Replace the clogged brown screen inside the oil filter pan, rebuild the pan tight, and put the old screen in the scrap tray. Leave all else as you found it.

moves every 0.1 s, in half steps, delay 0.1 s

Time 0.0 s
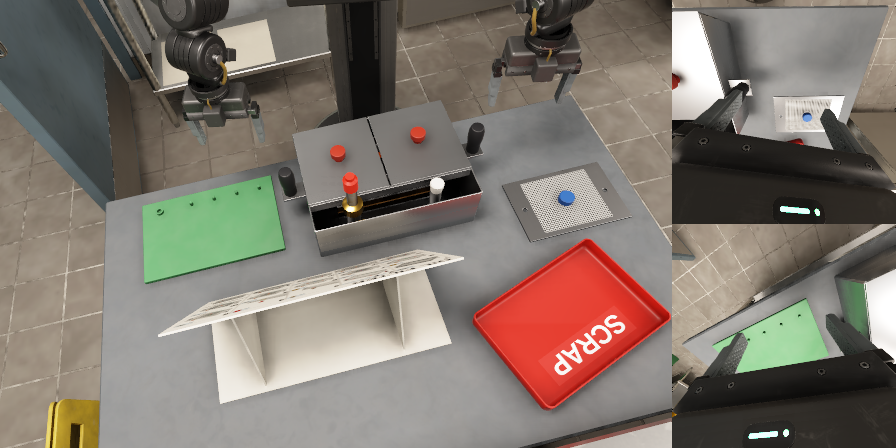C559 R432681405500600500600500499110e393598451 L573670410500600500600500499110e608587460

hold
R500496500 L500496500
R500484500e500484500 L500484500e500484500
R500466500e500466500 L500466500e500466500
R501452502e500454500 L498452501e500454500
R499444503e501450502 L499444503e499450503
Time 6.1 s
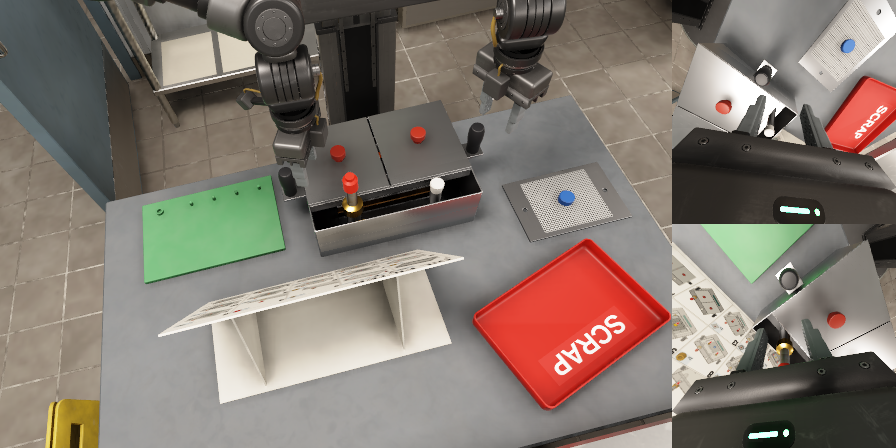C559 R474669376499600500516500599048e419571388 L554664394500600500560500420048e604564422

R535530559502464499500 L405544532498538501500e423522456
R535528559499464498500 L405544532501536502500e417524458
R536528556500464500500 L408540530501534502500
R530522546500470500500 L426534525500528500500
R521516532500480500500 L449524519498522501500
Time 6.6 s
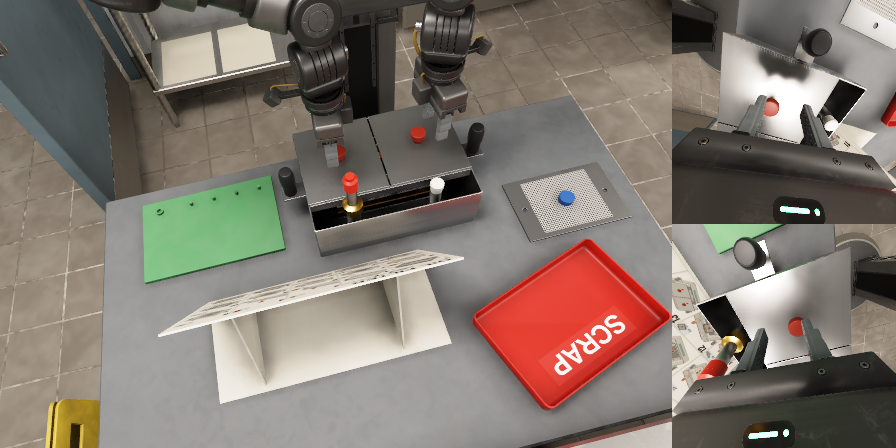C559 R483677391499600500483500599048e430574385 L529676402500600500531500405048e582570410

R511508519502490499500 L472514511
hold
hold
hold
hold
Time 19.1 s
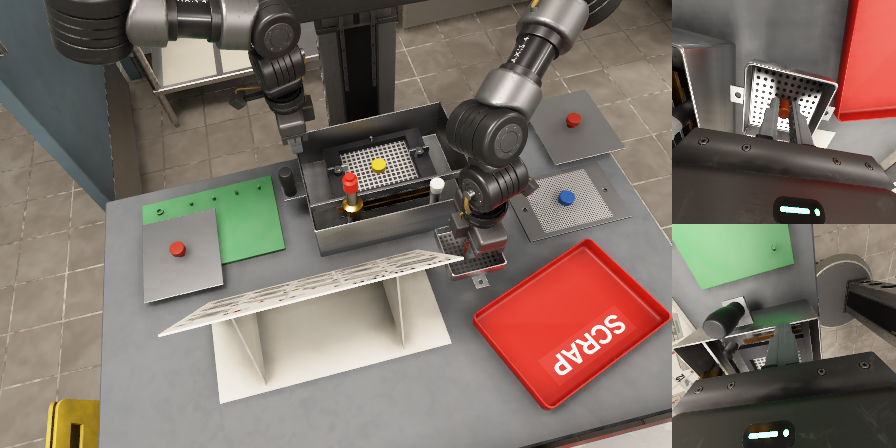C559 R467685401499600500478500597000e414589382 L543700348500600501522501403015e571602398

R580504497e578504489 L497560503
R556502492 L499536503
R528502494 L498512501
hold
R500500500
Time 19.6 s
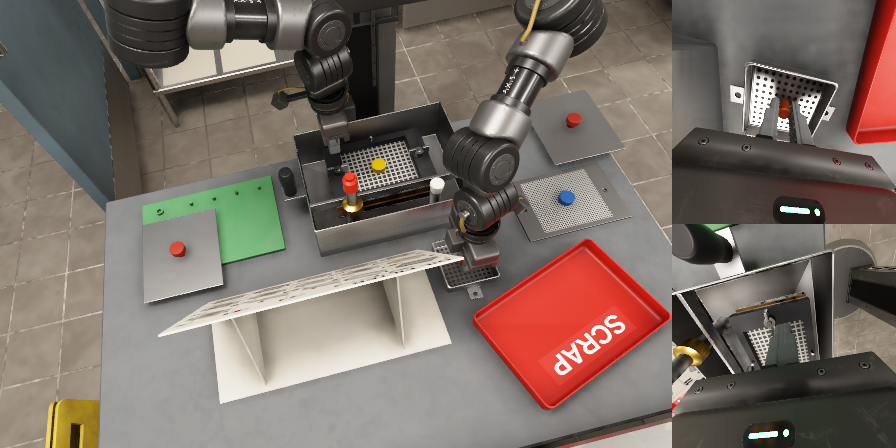C559 R483686400499600500478500597000e433590379 L543711348500600500522500403015e569614397

hold
L501504502500500500517
hold
hold
hold
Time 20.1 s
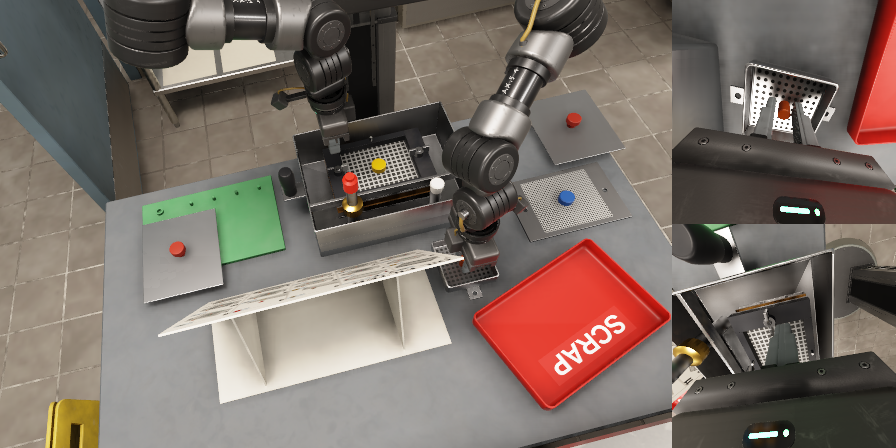C559 R483686400500600500478500597000e433590379 L543712348500600500522500403030e569614397

L500496500
L498476501
L499448503
L500418509
L502402523500500500468
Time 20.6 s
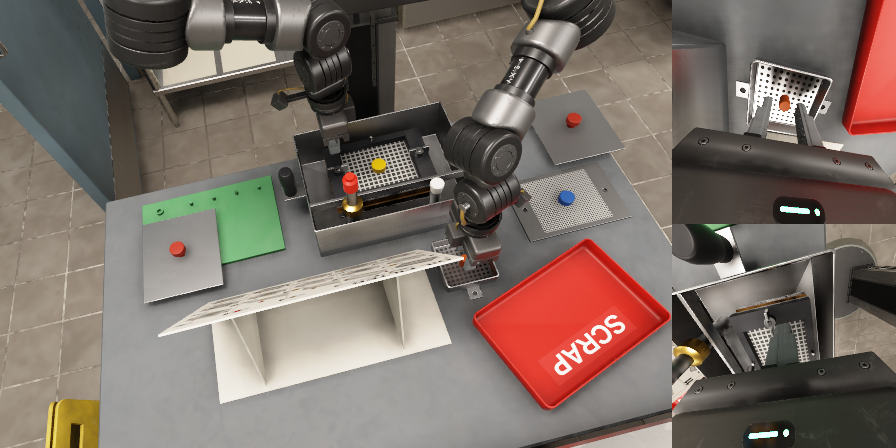C559 R483686400500600500478500597000e433590379 L543705348500600500522500403032e571610398

L500404548
L498418573e558422522
L494444593e556440523
L489464606
L480484612
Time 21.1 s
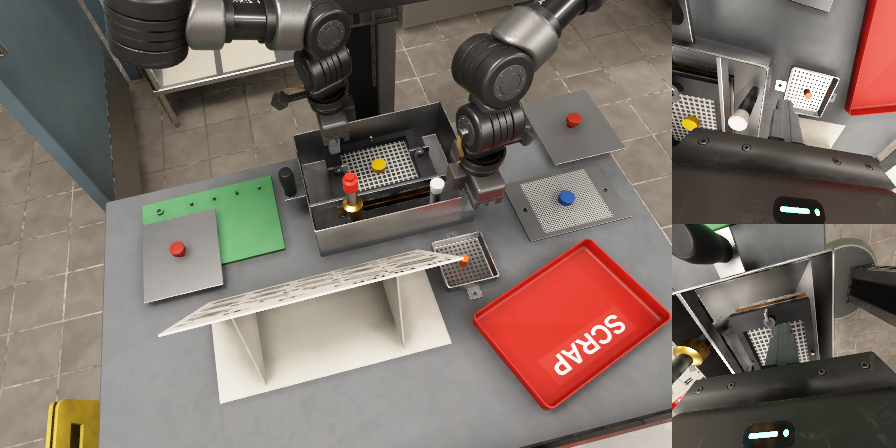C559 R483686400500600500478500597000e433590379 L542684366500600499522499403000e584591402

L475498610
L465508612
L457512609e487504495
L449512605e469500490
L443510598
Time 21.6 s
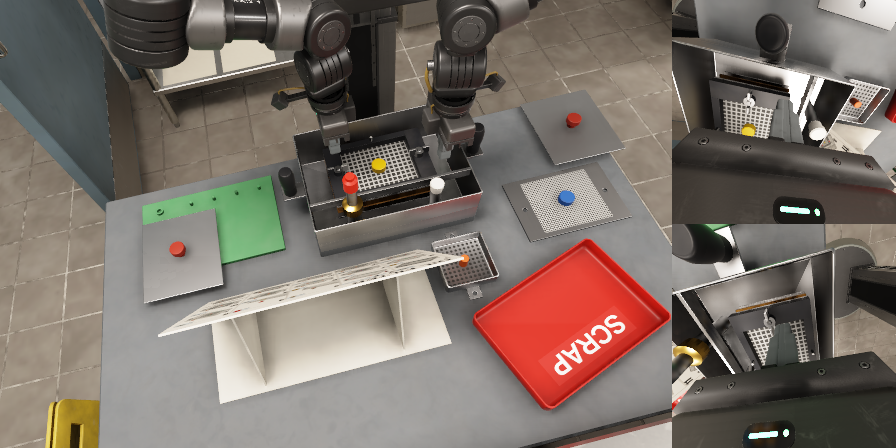C559 R483686400500600500478500597000e433590379 L534684394500600499522499403000e589589404

L449508580
L461506555503500501500
L478504530
hold
hold
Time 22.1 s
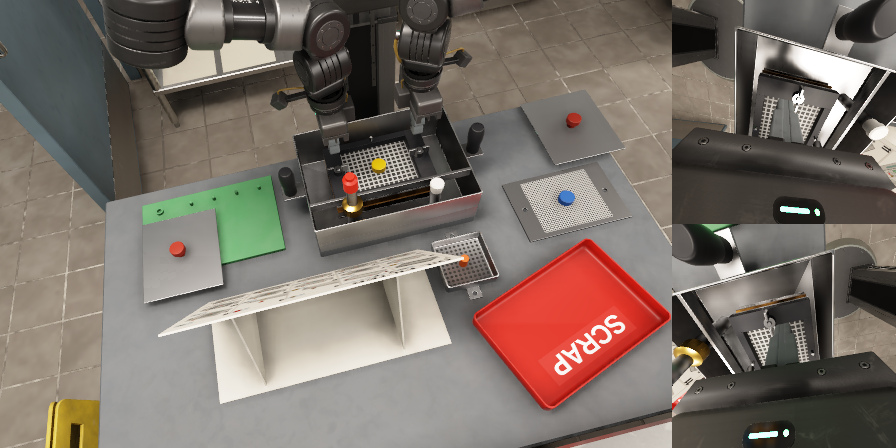C559 R483686400500600500478500597000e433590379 L524686409500600500523500403000e579591401

hold
hold
hold
L498500501
L498500501
L498500501
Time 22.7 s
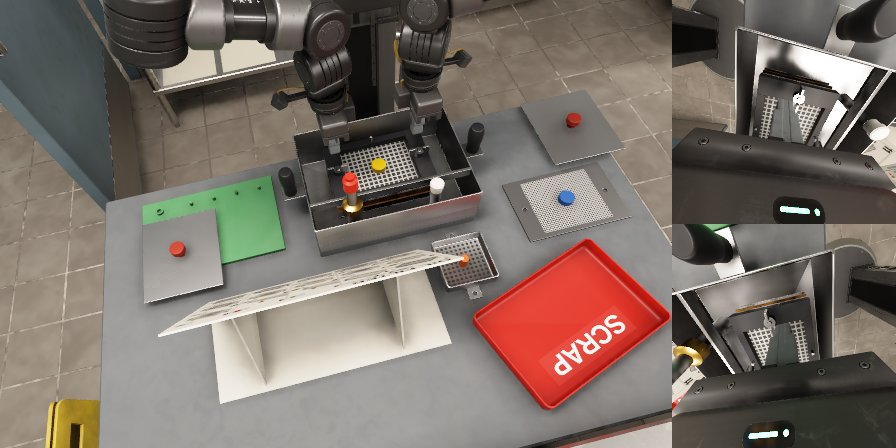C559 R483686400500600500478500597000e433590379 L524686410500600500522500403000e579591401

hold
hold
R489508494 L489508494
R477516488 L481518487
R477522488 L481524487
R486524493 L488524492
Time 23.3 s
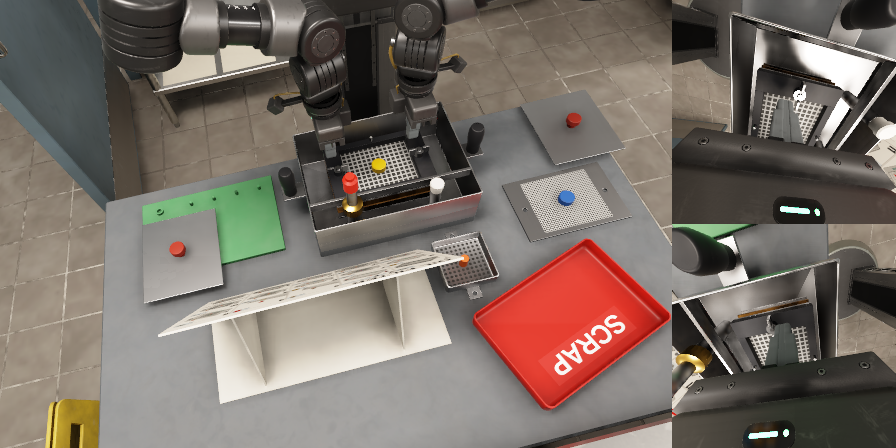C559 R480688398500600500478500597000e430592379 L521689408500600500522501403000e576593400

R495524498 L495524498
R499522498 L499522498
R497514493 L499512492
R493504484 L494504483
R492500477 L492500477
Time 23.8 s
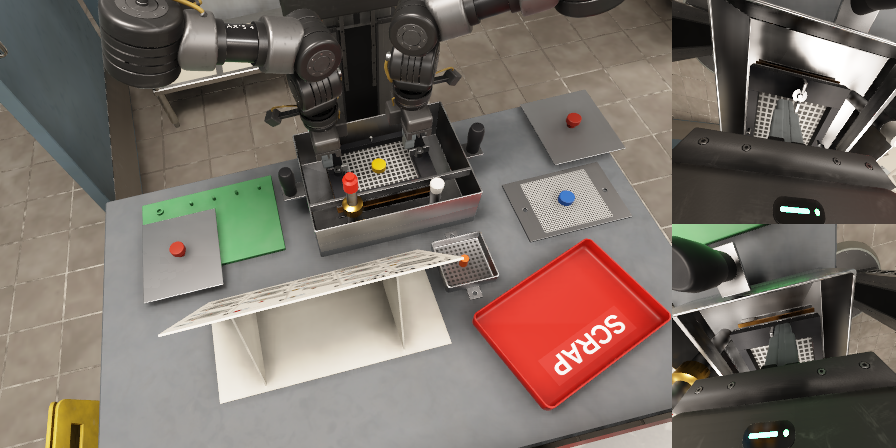C559 R478694397500600500478500597000e428597378 L520694406499600500522500403000e574597399

R496500476 L496500477
R500500471 L501500473
R508500468 L508500468
R525500469 L525500469e524490505
R545500478 L544500476
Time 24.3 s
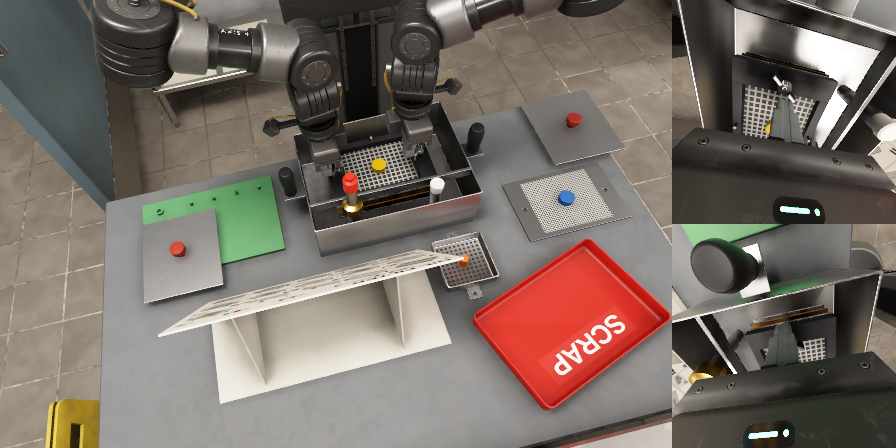C559 R479694390500600500478500597000e426597378 L520694400500600501522501403000e575598399

R555498499 L555498499
R552498523e555496499 L552500523
R532498542e542496501 L534500542
R506498552e522498501 L507498554
R477498550e493498499 L476498548
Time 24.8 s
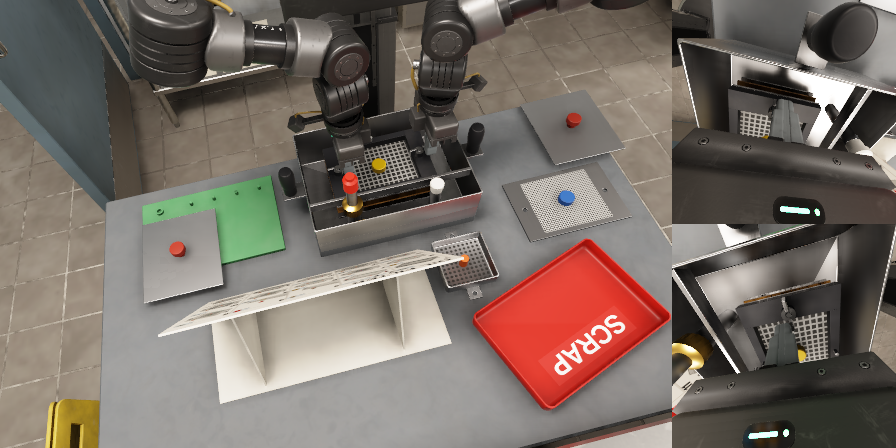C559 R489694394499600500478500598000e437597377 L531694403499600500523500403000e585596401

R455498536 L453498537
R446500507 L444498508
R449500479 L450498481
R467500456 L468500458
R492500444 L493500446
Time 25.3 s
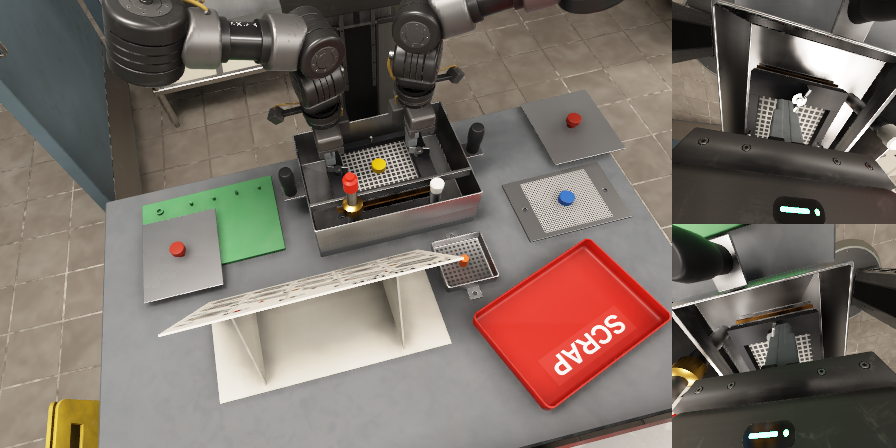C559 R479693397500600500477500597000e430597378 L520693406500600500522500403000e575597399

R522500451 L522500453
R544500467 L546500466
R555500495 L555500495e546492510
R552498523 L551500521e540492510
R533498544 L533500544
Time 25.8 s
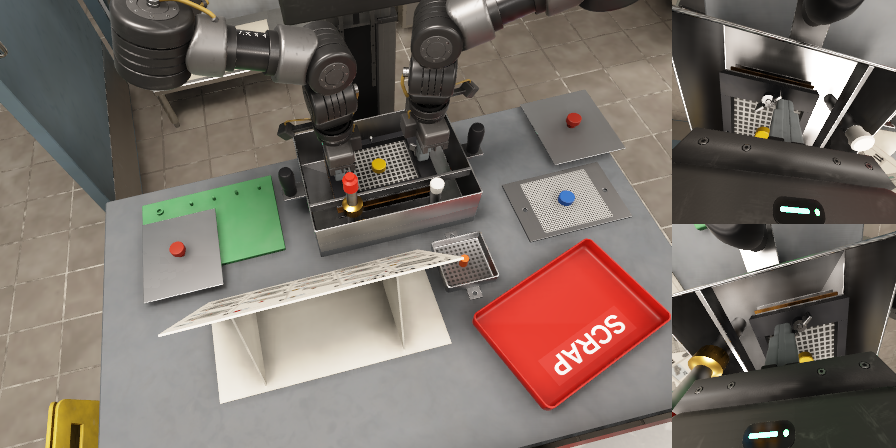C559 R486693389500600500478500597000e432597378 L528693399499600500522501403000e581596400

R505498555e522494501 L507498554
R476500548 L477498550
R454498534 L455498536
R445498505 L444498508
R449500479 L447498480
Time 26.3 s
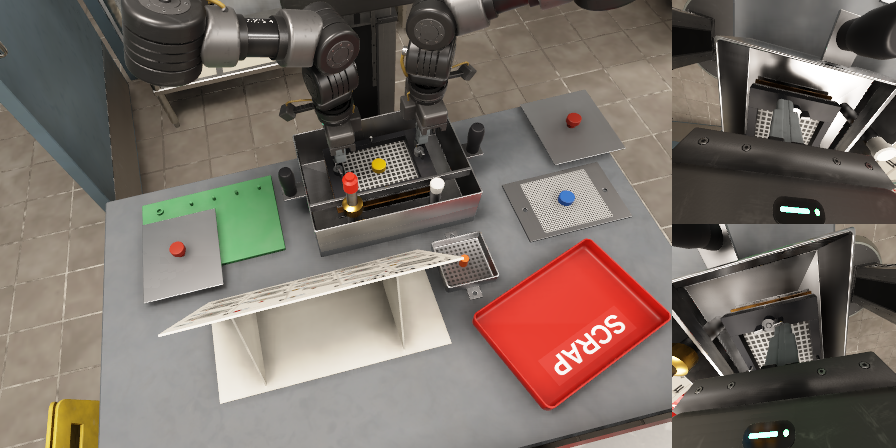C559 R484693400500600500477500597000e435596377 L526693409500600500523500403000e580596400

R468500458 L466498458
R493500446 L491500447
R522500453 L522502453
R545500464 L546502466
R554500493 L555500495e548492509
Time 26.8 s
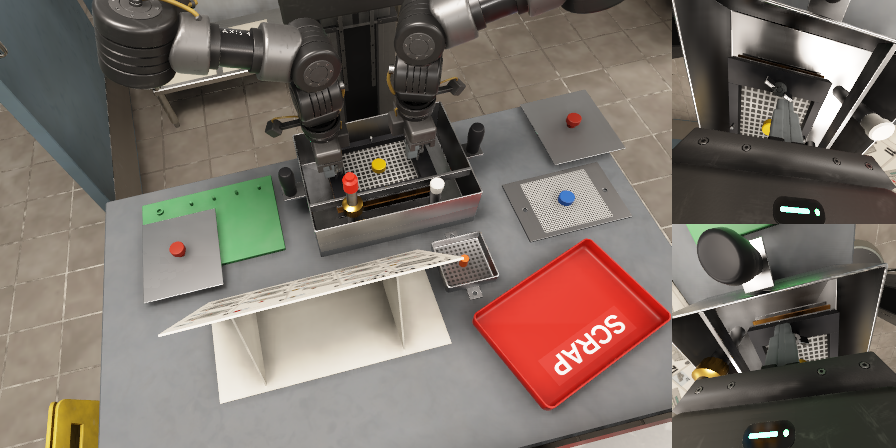C559 R481693389500600500478500597000e427597378 L522693399500600501522501403000e576597400

R551498521 L551498521e540488510
R533498544 L533498544
R508498556e522492501 L510498555
R478498549e496494500 L478498549
R455498536e470498501 L455498536
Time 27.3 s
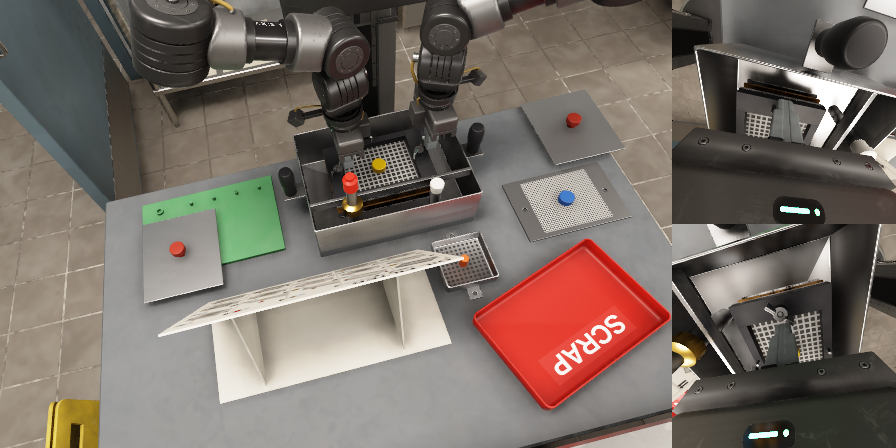C559 R489693397500600500478500597000e438597378 L530693406499600500523500403000e585595401

R446500507e447500500 L444500508
R449502479e439500501 L447500480
R467500456e455498503 L465498457
R488500449 L489500448
R501500462 L503500463
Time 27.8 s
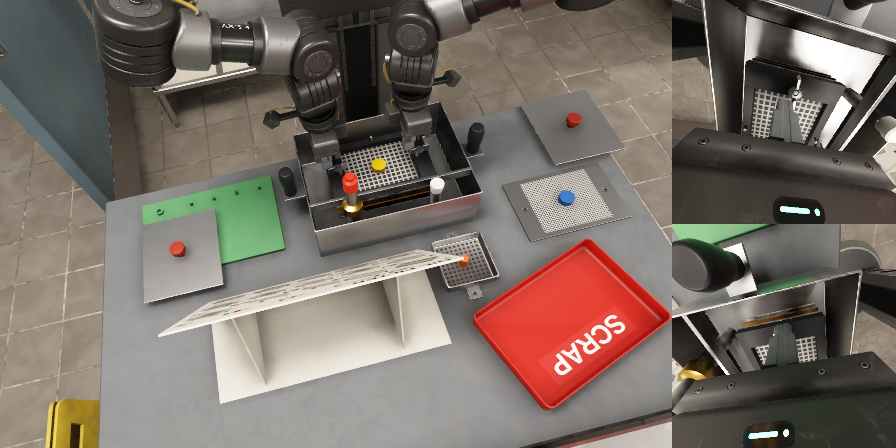C559 R478693394500600500478500597000e427596378 L520693403500600501522501403000e574595399

R503500483 L504500485
hold
hold
hold
hold
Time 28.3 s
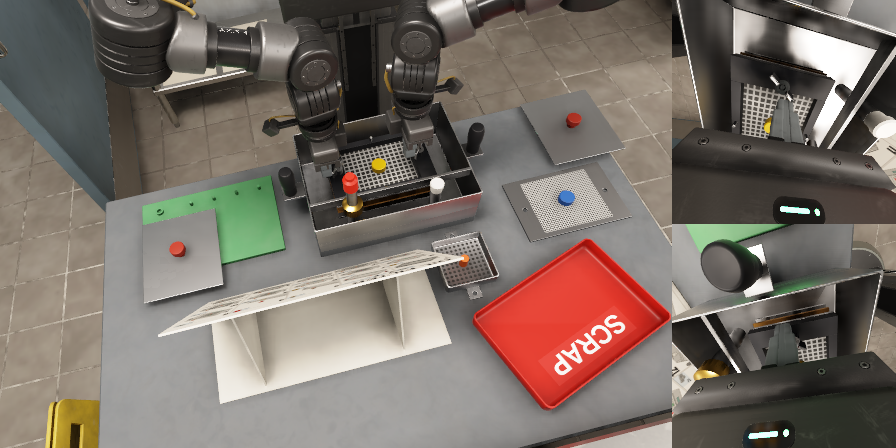C559 R478693391500600500478500597000e426596378 L520693400500600500522500403000e574596399

R524500489 L523500487
R545500482 L544500480
R554500498 L556500497
R551498521 L551500521
R534498542 L534500542
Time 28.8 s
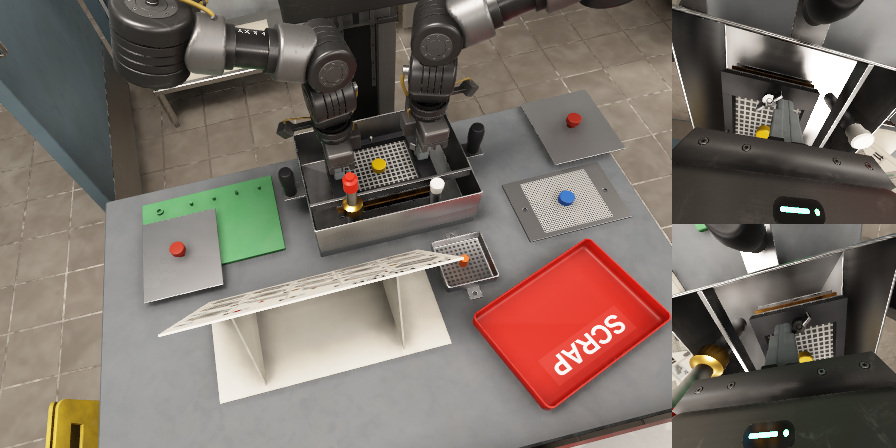C559 R486693389499600500478500597000e432597378 L528693399499600500522501403000e581595400

R508498556 L509500553
R477498550 L477498550
R455500536e472496502 L453498537
R445500505e451494503 L444498508
R449500479e444496503 L449498479
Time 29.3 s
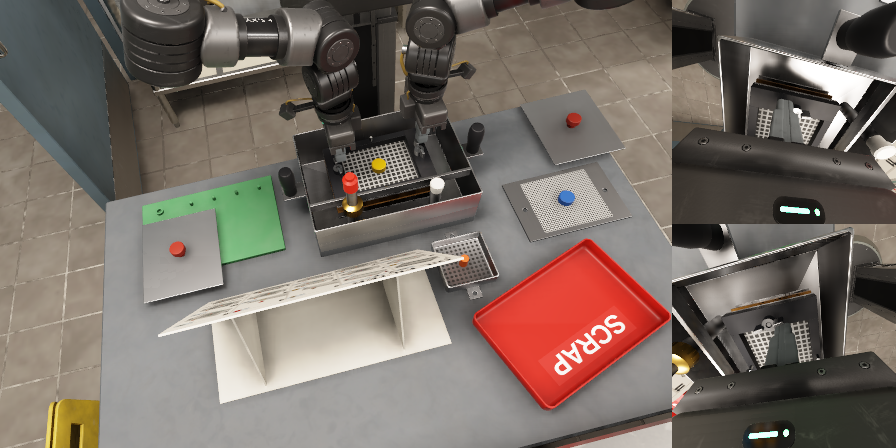C559 R484692400500600500477500597000e435597377 L525693409500600500522500403000e580596400

R467500456 L467498456
R491500447 L493500446
R522500453 L522502453e520494504
R544500467 L544502467
R547498487 L545500488
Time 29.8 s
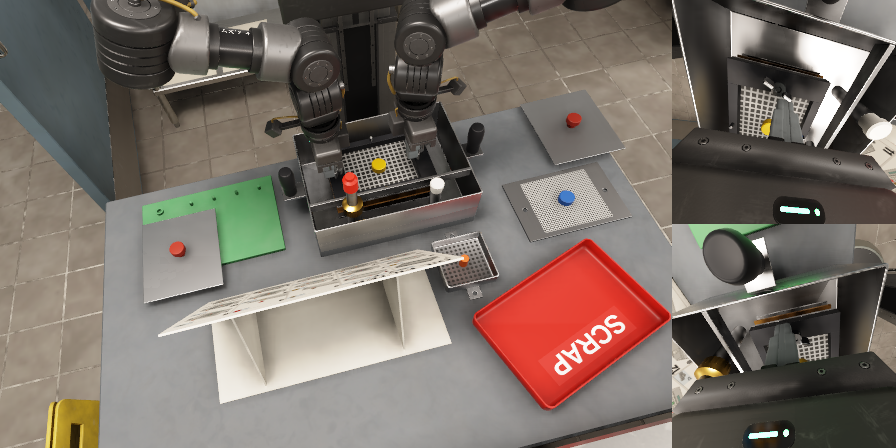C559 R481693389500600500478500597000e427596378 L522693398500600501522501403000e576595400

R534496502 L535496504
R511488506 L511486506
R492478501499502498532 L491478500499502498532
R487480501499508498500 L487482501499508498500
R492490506500516500500 L492490506500516500500
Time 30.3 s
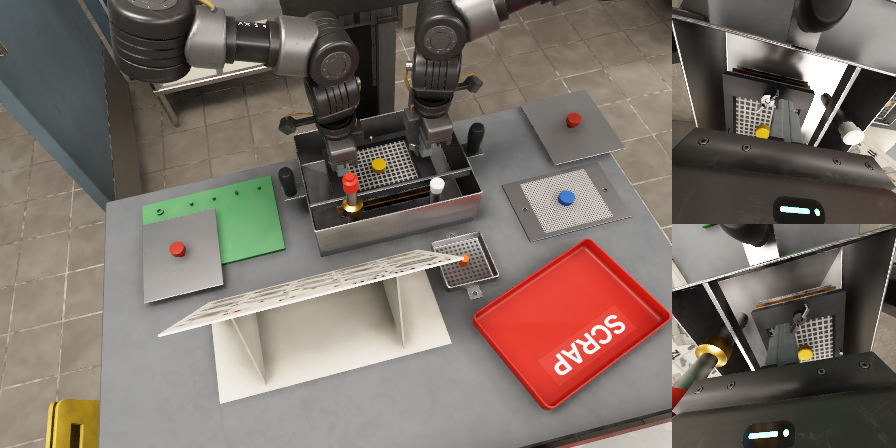C559 R486689389500600500479500598000e432595378 L527690398500600500521500402000e582593401

R497496512500526500500 L497494512500526500500
R498498516500534500500 L498496516500534500500
R495498518500536500500 L495498518500536500500
R492498517500536500500 L492498517500536500500
R493500514500530500500e503494501 L493500514500530500500
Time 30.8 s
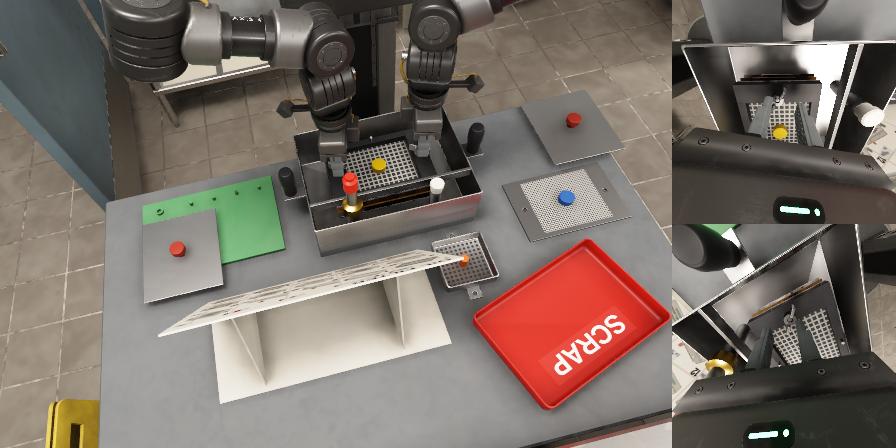C559 R485688392500600500506500600032e431595378 L526688402500600500494500400032e580591401

R497500512501528502500 L496500511500528500500
R499500507501546502500 L499500507500546500500e492490501
R501500502500564500500 L502500504500564500500
R500500500500546500500 L500500500500546500500
R500500500502518499500 L500498500500518500500
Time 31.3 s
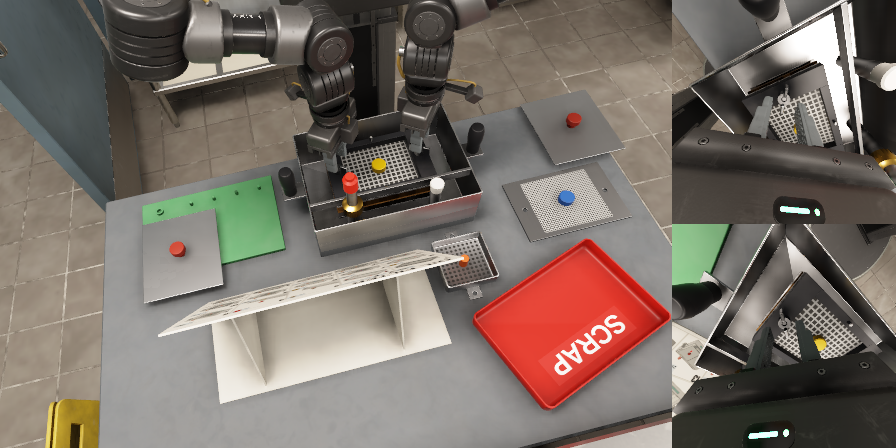C559 R484688394500600500546501589032e431594378 L525688404500600500454500411032e578590401

R500500500 L500498500
L500500500
L500502500500498500500
L501506502500494500500
R500502500 L501512502500488500500
